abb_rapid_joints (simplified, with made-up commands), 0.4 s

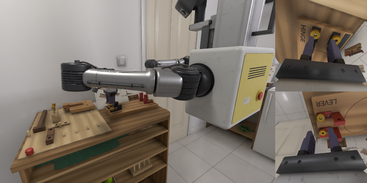R joints 96 12 -90 94 -84 91 80, 487 38 149, 0 0 -100, -4 100 0, 35. L joints 100 62 -104 105 93 -84 -43, 501 354 100, 0 0 -100, 100 7 0, 35. Torso joints 270. Base. Camera -252 589 367, 83 -49 -26, -51 -86 -2
T_ROB_R: MoveAbsJ [95.8,11.7,-90.3,93.6,-84.2,90.7,79.7], v10, fine, tool0;
T_ROB_R: g_MoveTo 35.0;
T_ROB_L: MoveAbsJ [100.0,61.8,-104.0,105.2,93.3,-84.0,-43.2], v10, fine, tool0;
T_ROB_L: g_MoveTo 35.2;
Set_torso [270.4];
Set_base [0.0,0.0,0.0];

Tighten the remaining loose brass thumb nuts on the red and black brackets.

T_ROB_R: MoveAbsJ [94.6,11.4,-88.9,91.3,-85.2,92.0,35.2], v30, fine, tool0;
T_ROB_L: MoveAbsJ [100.1,60.8,-104.1,103.4,93.7,-83.8,-1.5], v30, fine, tool0;
Set_torso [271.3];
